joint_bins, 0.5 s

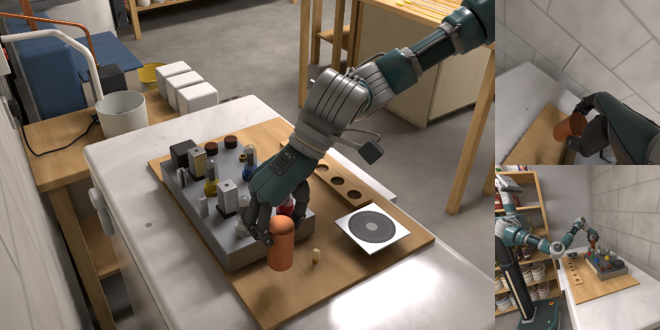R joints 58 11 -47 85 27 -87 36, 652 35 134, 1 0 -100, 98 18 1, 37, tips 15 20 124, 24 73 125, 6 72 126, -10 40 60, -21 39 54. Torso joints 713. Base. Camera 854 516 652, -25 -76 -60, -94 34 -4

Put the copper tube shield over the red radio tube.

138 160 152 175 159 87 123 58 129 133 126 128 127 128 128 127 127 127 129 126 127 129 126 128 128 128 128
